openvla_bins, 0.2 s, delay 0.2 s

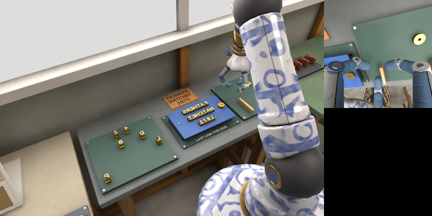R 297 -83 939, 5 79 61, 96 12 -24, 35, tips 0 -26 133, 22 12 132, -22 13 133. Base. Camera 665, -6 -72 -69

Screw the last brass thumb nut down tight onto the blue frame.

144 117 142 127 63 70 63 128 128 128 128 128 128 128 128 128 128 128 128
